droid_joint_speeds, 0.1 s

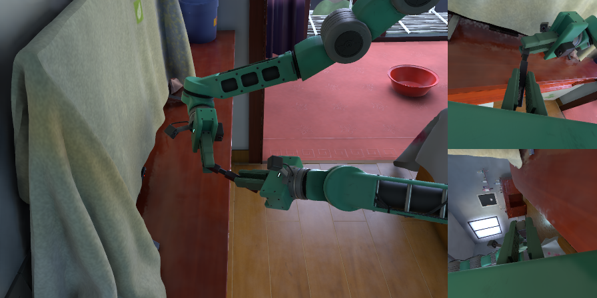R joints 11 0 34 39 110 -116 10, 462 -93 82, 1 96 -29, 17 -29 -94, 14. L joints -39 -25 8 94 143 5 45, 402 -73 69, 77 -56 -29, -54 -82 16, 13. Torso joints 358. Base. Camera 494 571 664, -8 -78 -62, -99 13 -4

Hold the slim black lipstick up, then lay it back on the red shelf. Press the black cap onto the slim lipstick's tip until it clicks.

[-0.05, -0.23, 0.07, 0.16, -0.02, 0.07, -0.03, 1.00, 0.00, 0.00, 0.00, 0.00, 0.00, 0.00, 0.00, 1.00, 0.000, 0.000, 0.000, 0.00]
